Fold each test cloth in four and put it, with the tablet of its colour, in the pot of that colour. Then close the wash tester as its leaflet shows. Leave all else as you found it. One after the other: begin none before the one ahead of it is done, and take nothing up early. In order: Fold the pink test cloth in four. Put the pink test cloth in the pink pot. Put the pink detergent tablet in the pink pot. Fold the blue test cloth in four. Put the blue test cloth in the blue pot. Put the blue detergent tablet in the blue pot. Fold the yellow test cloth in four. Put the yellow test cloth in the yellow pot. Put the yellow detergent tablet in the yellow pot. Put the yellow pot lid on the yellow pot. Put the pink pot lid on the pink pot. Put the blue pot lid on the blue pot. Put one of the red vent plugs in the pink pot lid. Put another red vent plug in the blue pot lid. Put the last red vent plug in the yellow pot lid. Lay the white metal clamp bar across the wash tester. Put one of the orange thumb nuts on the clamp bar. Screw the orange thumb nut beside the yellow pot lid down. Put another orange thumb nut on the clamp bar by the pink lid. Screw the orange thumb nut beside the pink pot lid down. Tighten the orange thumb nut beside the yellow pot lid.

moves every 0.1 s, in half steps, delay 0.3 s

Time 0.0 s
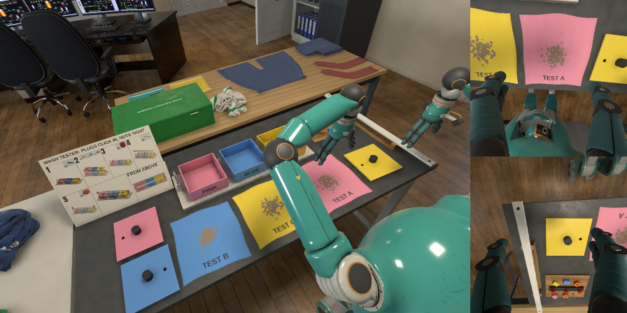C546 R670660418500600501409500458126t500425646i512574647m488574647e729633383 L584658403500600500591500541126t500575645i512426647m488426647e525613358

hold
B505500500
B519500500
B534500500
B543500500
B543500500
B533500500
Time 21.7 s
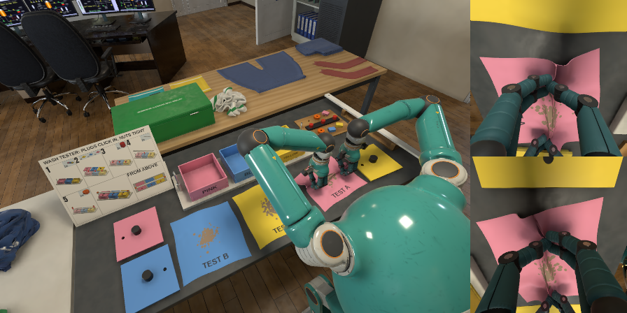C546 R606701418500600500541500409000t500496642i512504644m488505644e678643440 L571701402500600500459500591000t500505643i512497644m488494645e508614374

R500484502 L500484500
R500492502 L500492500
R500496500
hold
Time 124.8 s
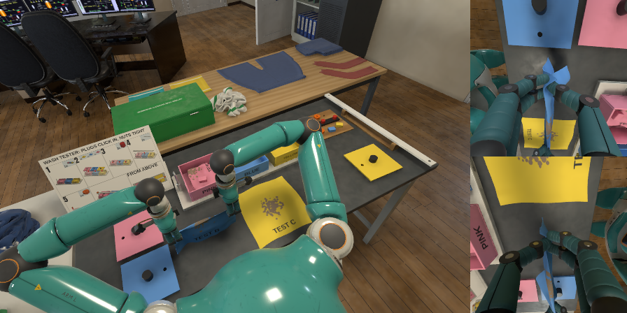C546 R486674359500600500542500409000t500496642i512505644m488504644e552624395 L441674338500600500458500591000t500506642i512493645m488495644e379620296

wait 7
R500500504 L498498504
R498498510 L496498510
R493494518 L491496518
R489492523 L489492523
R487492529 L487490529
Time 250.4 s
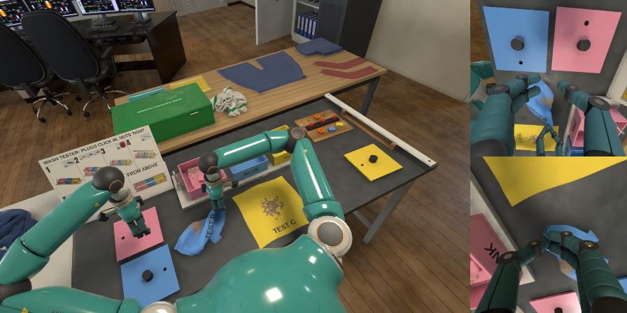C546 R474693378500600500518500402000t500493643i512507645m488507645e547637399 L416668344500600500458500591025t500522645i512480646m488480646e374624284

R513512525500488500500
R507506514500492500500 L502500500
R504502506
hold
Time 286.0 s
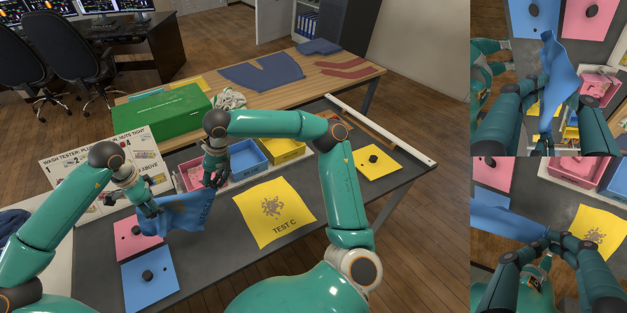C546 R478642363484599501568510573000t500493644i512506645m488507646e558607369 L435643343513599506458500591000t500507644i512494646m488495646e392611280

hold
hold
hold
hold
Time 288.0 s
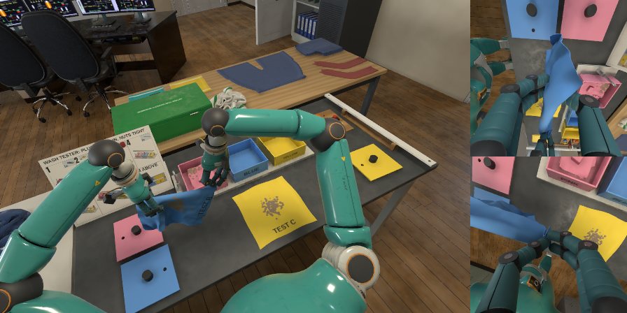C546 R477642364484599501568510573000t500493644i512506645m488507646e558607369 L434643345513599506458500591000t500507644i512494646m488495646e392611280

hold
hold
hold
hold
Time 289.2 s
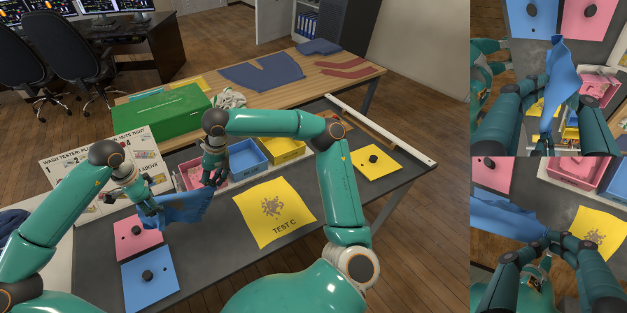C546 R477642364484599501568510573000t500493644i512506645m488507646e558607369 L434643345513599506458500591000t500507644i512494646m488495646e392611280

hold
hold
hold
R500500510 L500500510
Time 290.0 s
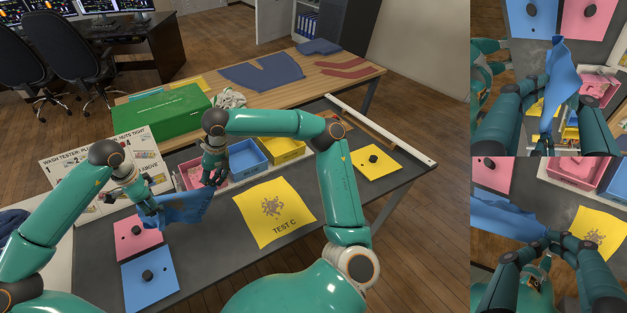C546 R477642365484599501568510573000t500493644i512506645m488507646e558607369 L434643346513599506457500590000t500507644i512494646m488495646e393610282

R503506564498500500500 L505506564
R505508556 L505508556
R506508548500500498500 L506508546
R506510536498500498500 L504508534
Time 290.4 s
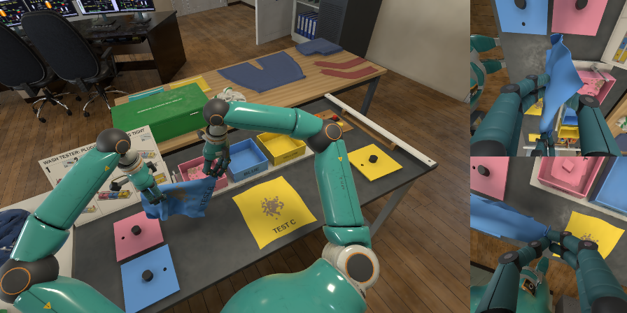C546 R477643378485599500568511573000t500493644i512506645m488507646e556611372 L434644358513599505458501591000t500507644i512494646m488495646e398611293

R505512526 L505510524502500502500
R505516516 L505516514
R506522506500500500500 L506522504
R506534494e516506505 L506534492
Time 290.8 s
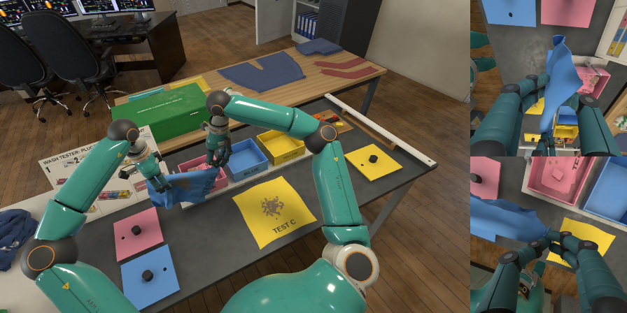C546 R479645387486599498568512573000t500493644i512506645m488507646e555613373 L436645368513599505458501591000t500507644i512494646m488495646e402611299

R509546484 L509546484e481510485
R511548478498500498500 L511550478e481508483
R513546479 L511546478498502498500
R513544477496500498500 L511542477496502498500
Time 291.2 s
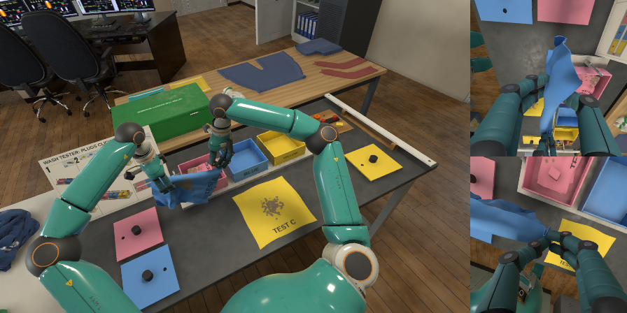C546 R480651388486599498568512573000t500493644i512506645m488507646e559615375 L437652368512599506458500591000t500507644i512494646m488495646e400613298

R513540475496500498500 L513540475496500500500
R513538473496498496500 L513538473496500500500
R513536471496498496500 L515536471496500500500
R516536469494500496500 L516536469496500500500
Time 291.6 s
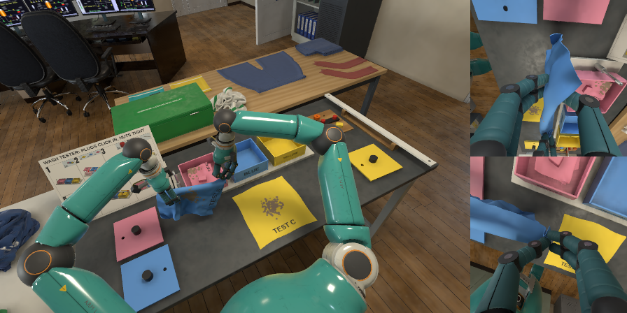C546 R482661383487599496568512572000t500493644i512506645m488507646e563619376 L440662363513599504458501591000t500507644i512494646m488495646e396616296

R518536467 L516534467496500500500
R516534467496500498500 L516534467496502498500
R518534467494498496500 L516534467496502498500
R516534465494498496500 L516534465496500500500
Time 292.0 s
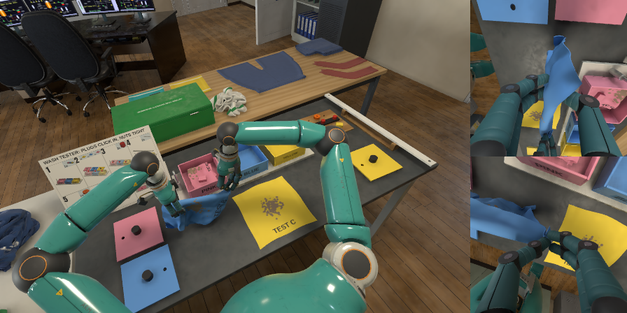C546 R486670376490599493568512572000t500493644i512506645m488507646e566621377 L443670356512599502458504591000t500507644i512494646m488495646e394618294

R516534465496500496500e510502500 L516534465494500500500
R518534467496500496500 L516534467494500500500
R516532467496500496500 L516534467496500500500
R516534467494500496500 L518534467494500500500e498500496
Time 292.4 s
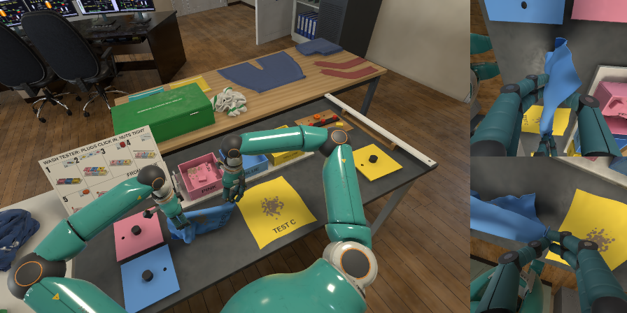C546 R489677369493599490568513573000t500493644i512506645m488507646e569623378 L447677349513599499459506591000t500507644i512494646m488495646e391620292

R516534467494498496500 L516534467494500500500
R518534467496498496500 L517534469494502500500
R516534467496500496500 L517532469494502498500
R516534467494500496500 L516532467494500498500
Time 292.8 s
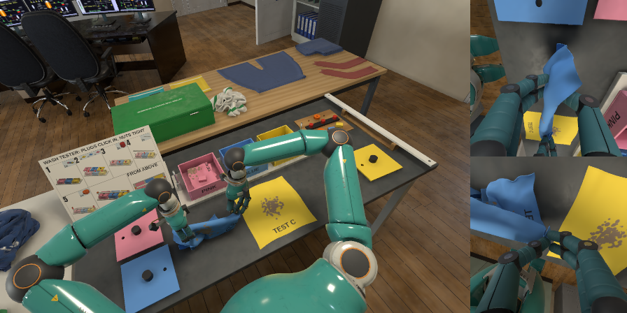C546 R493685361496599486568513572000t500493644i512506645m488507646e570625379 L450685341513599495459510590000t500507644i512494646m488495646e391621291

R516532465494500496500 L516532465494500500500
R518530465496500496500 L516530465494500500500
R518528463496500496500e498504502 L518528463494500500500
R518526461496498498500e498500500 L518526463494500498500
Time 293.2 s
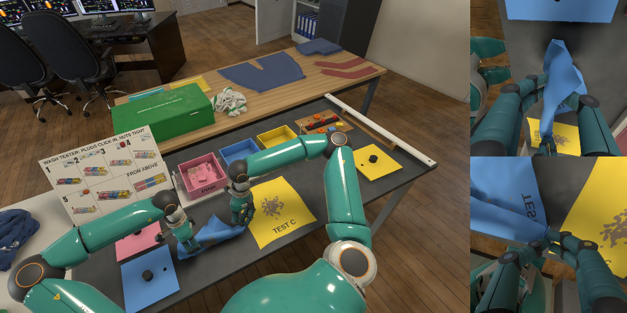C546 R496692354499599483568513572000t500493644i512506645m488507646e570628380 L454692334514599491459514590000t500507644i512494646m488495646e390623292

R518524461496498498500 L518524463
R516520465496500498500 L516522465496500498500
R513516471496500498500 L514518469
R511512478 L511512478
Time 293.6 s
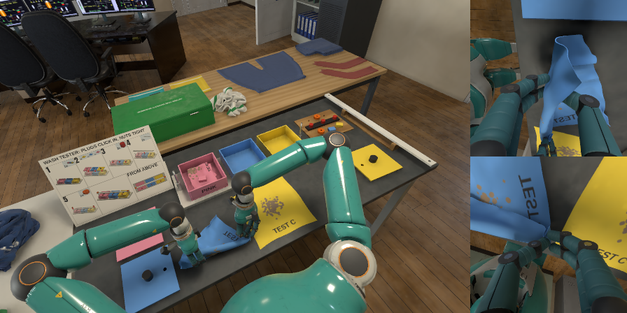C546 R500698346502598481568513572000t500493644i512506645m488507646e569628380 L458698326514598486460518590000t500507644i512494646m488495646e390624292

R507508486498500500500 L507506486498502500500
R502504494
L500500498
hold
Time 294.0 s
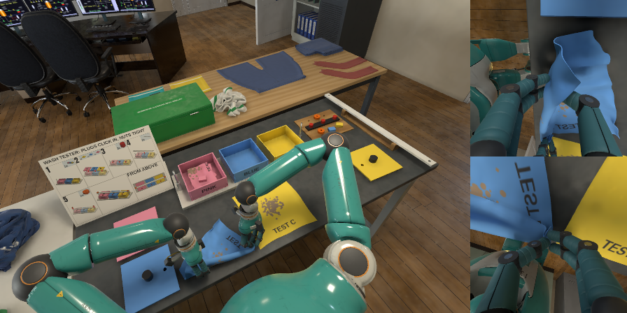C546 R503702340503598479568514572000t500493644i512506645m488507646e569630380 L460702320515598485460520589000t500507644i512494646m488495646e389625293

hold
Li500506497
L500502500t500496498i500503498m500503498
Lt500508501i500492500m500491500
Lt500518502i500482501m500481501
Lt500520502i500481501m500480501
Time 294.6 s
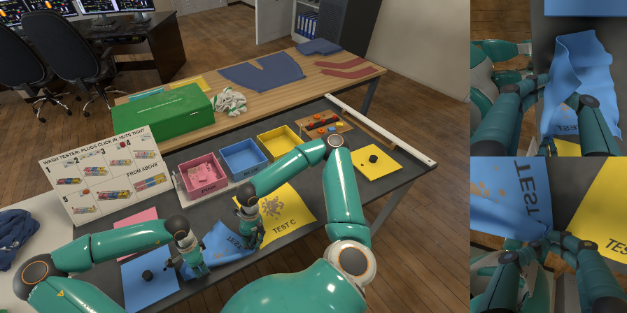C546 R503702339503598478568514572000t500493644i512506645m488507646e569630380 L460702319515598484460520590000t500507644i512494646m488494646e389625293

Lt500512501i500487501m500487501
Li500495500m500495500
Lt500503500i500496500m500497500
L500494500t500505500i500495500m500495500
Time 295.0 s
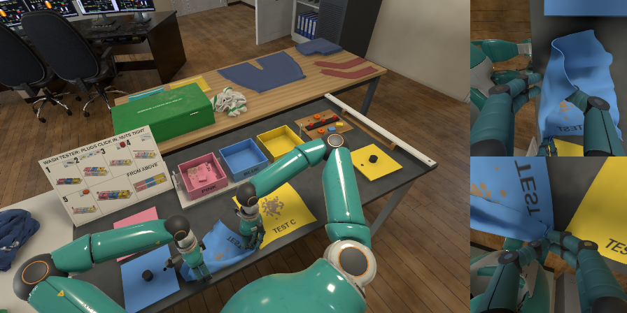C546 R503702339503598478568514572000t500493644i512506645m488507646e569630380 L460702319515598484460520590032t500526646i512476646m488476647e389626293

L500488498
L502484498
L502482498
L500470498500502502500e506478492
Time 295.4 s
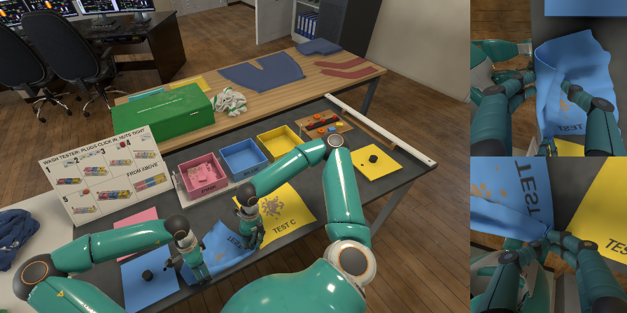C546 R503702339503598478568514572000t500493644i512506645m488507646e569630380 L460701319515598484460520590041t500530646i512471647m488471647e389625292

L500458498502504504500
L502454500504504506500
L502456502504508506500t500499500i500501500m500501500
L502464508506518504500
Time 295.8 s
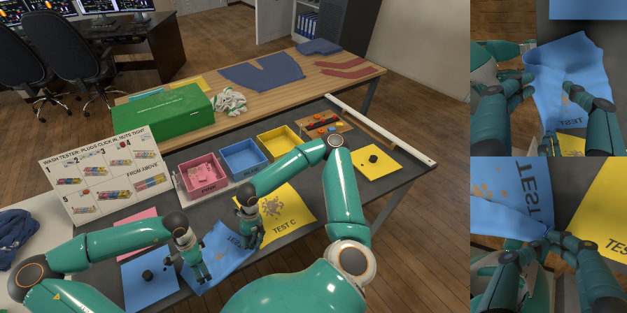C546 R503702339503598478568514572000t500493644i512506645m488507646e569630380 L461694319513598485461519590043t500531646i512470647m488470647e390621291

L501474518506526502500i500501500
L500478532508530502500t500496499i500503499m500503499
L502480544508532502500t500497500i500503500m500503500
L504482552508532502500t500497500i500502500m500502500
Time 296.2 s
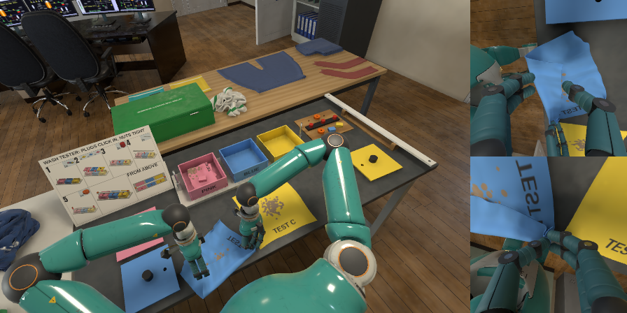C546 R503702339503598478568514572000t500493644i512506645m488507646e569630380 L461687321508599488472514595042t500530646i512471647m488471647e392617291

L503486556510532502500i500502500m500502500
L503490556510532502500t500497500i500502500m500502500
L506494552508532502500t500499500e521498527
L506498548506530502500t500497499i500502500m500502500
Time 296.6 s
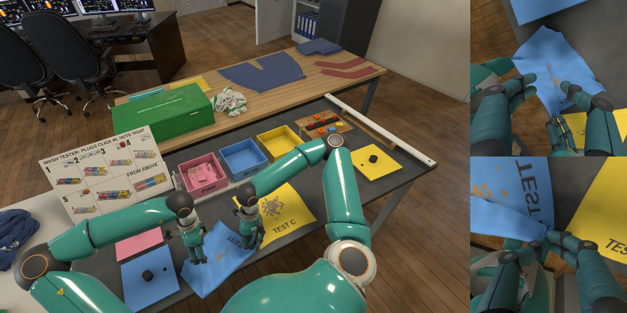C546 R503702339503598478568514572000t500493644i512506645m488507646e569630380 L461682332504600493496508600036t500527645i512474646m488473646e396617297

L508504546506532502500t500499500
L510512545504532500500t500497500i500502500m500502500
L510516545504532500500t500500501i500501500
L512522543504532500500t500497500i500502500m500502500
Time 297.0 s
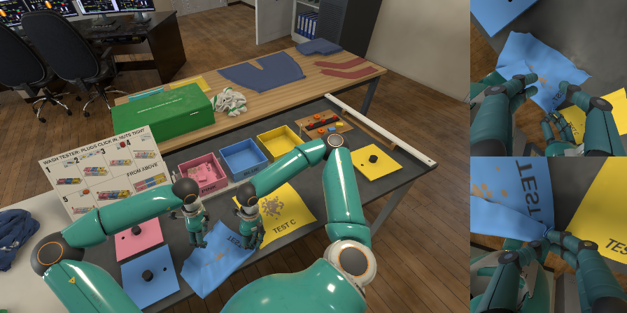C546 R503702339503598478568514572000t500493644i512506645m488507646e569630380 L463682343501600497520503598031t500524645i512476646m488476646e400618303

L514528543504532500500t500499500i500499500m500500501
L516536545502532500500t500501500i500500501m500501500
L516540543502532500500t500501500i500501500
L514540539502530500500i500501500m500501500
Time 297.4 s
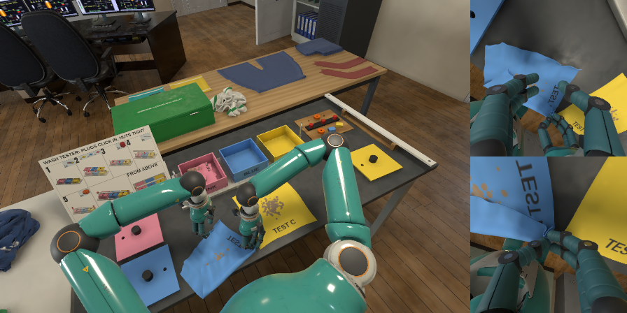C546 R503702339503598478568514572000t500493644i512506645m488507646e569630380 L465687352500600498543501590028t500522645i512477646m488477646e404623310

L512536533502524500500
L509526522502516500500
L505516514502510500500
L504508506502506500500
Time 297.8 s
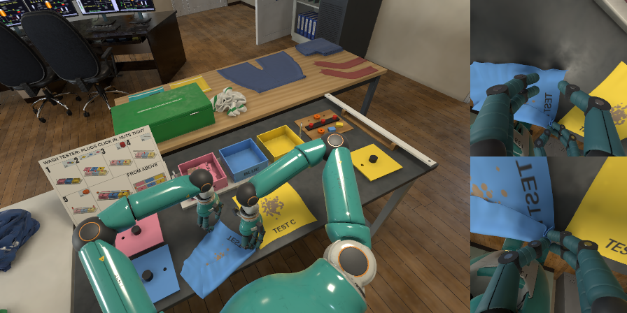C546 R503702339503598478568514572000t500493644i512506645m488507646e569630380 L468695361500600499562501579028t500523645i512477646m488478647e409629317

hold
hold
L508504494t500499500m500501500e504494500
L515510489500498498500i500501500e506496502
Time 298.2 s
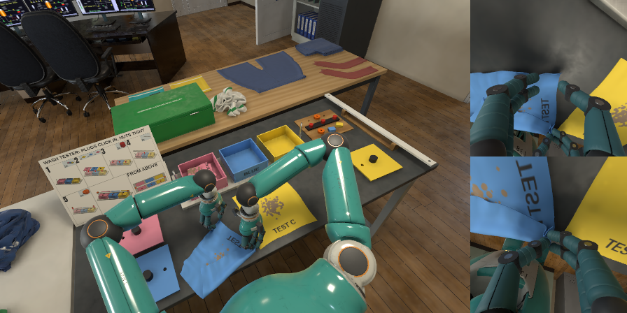C546 R503702339503598478568514572000t500493644i512506645m488507646e569630380 L469697363500600500566500575028t500523645i512477646m488478647e410631319

L517514487
L515514489500498500500
L510516492i500501500
L508518494
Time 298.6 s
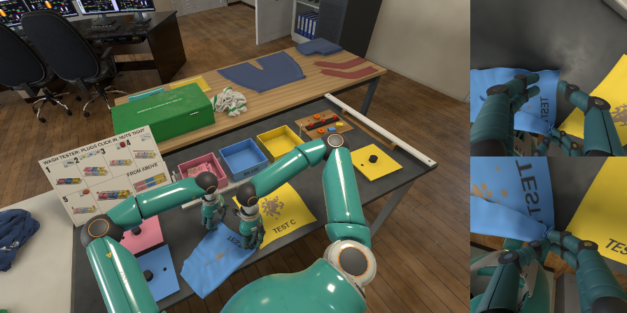C546 R503702339503598478568514572000t500493644i512506645m488507646e569630380 L472699361500600500565500576027t500522645i512478646m488479647e411630319

L504518496
L502518498
L500520500
L500520500
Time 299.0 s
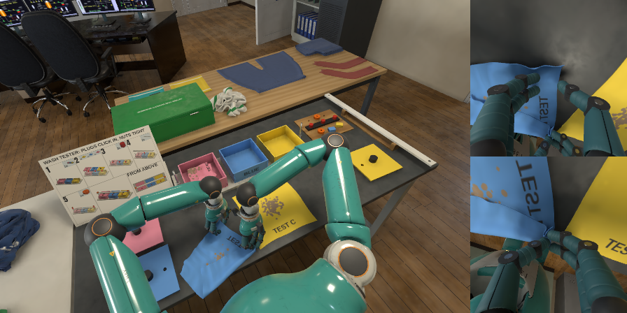C546 R503702339503598478568514572000t500493644i512506645m488507646e569630380 L473703360500600500565500576026t500522645i512479646m488479647e412632320

L500514500
hold
Lt500498499i500501500m500501500
R500500500 Lt500494498i500504499m500504499
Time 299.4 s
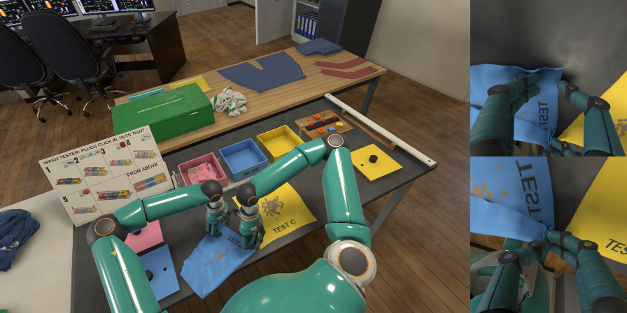C546 R503702339503598478568514572000t500493644i512506645m488507646e569630380 L474706360500600500565500576026t500522645i512479646m488479646e412633321

Lt500490497i500507498m500507498
Lt500491497i500507498m500507498
Lt500493498i500505499m500506499
Lt500495499i500504500m500504500
Li500503500m500504500
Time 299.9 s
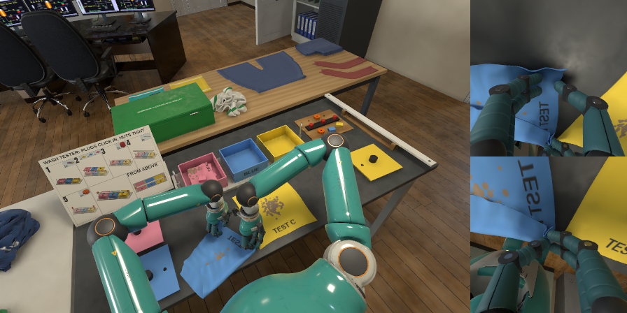C546 R503702339503598478568514572000t500493644i512506645m488507646e569630380 L474706360500600500565500576012t500514643i512485644m488485644e412634321

Lt500497500i500503500
Lt500497500i500503500m500503500
Lt500499500
Lt500498500i500502500m500503500
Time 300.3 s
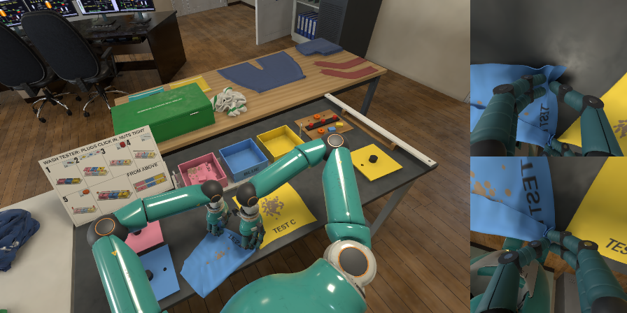C546 R503702339503598478568514572000t500493644i512506645m488507646e569630380 L474707360500600500565500576002t500509642i512489644m488490644e412634321

Lt500499501i500501501m500501501
Lt500497500i500502500m500502500
Li500503500m500503500
Lt500496498i500504499m500504499
Lt500497499i500503500m500503500
Lt500496498i500503499m500504499
Lt500495498i500504499
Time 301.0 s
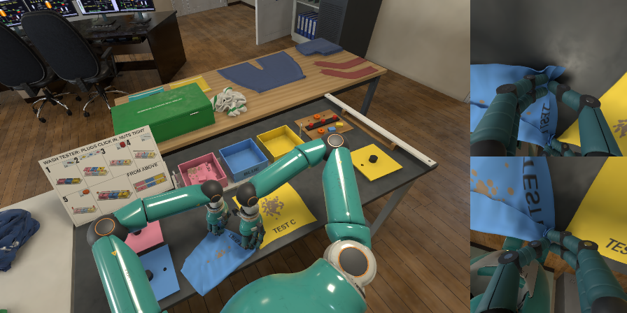C546 R503702339503598478568514572000t500493644i512506645m488507646e569630380 L474706360500600500565500576000t500507643i512492644m488492645e412634321

hold
hold
Lm500504499
hold
hold
hold
Lt500494498i500504499
hold
hold
Lm500505498
Li500505498
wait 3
R498494500 L496498502
R494486498502502500500 L492490506
R486474493502504500500 L487478511500502500500
R478462489504504500500 L481466515500504500500
R471454487504504502500 L475456517500506500500
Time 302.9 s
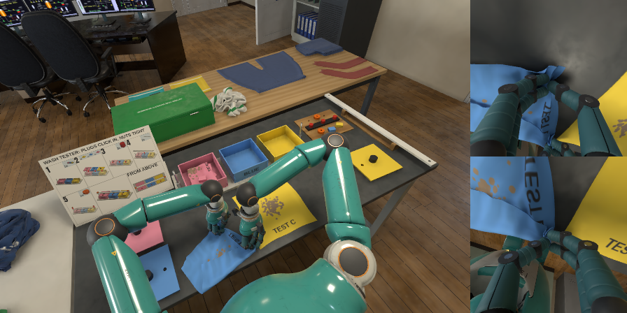C546 R503701339503598479568514572000t500493644i512506645m488507646e569629380 L473706360500600500565500576000t500506643i512493645m488494645e411633321

R467452486504504502500 L473452517500508500500
R465452484504504500500 L471450517500508500500
R461452484504504500500 L469450517500510500500
R459454484504504502500 L467450514500512500500
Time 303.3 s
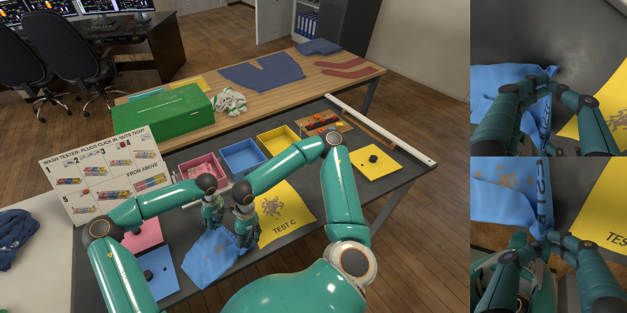C546 R498693337501598481570513570000t500493644i512506645m488507646e564623378 L469698363500600500568500574000t500506643i512493645m488494645e409630318

R459454484e463468482 L465450514500512500500e493478484
R457456484502504500500 L465448512500512500500
R457458484504504500500 L465450510500512502500
R457458482504502502500 L464452508500512502500
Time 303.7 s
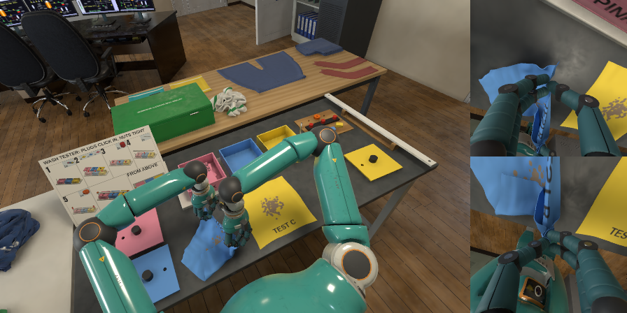C546 R489682334500599484572511568000t500493644i512506645m488507646e555617375 L462687367500600500573500568000t500506643i512493645m488494645e407626315

R455458482502502502500 L464450508502512500500
R455460484502504502500 L464452504502510500500
R455460484m500497499 L464454498500510500500
R455460484502502502500 L464456496500510502500
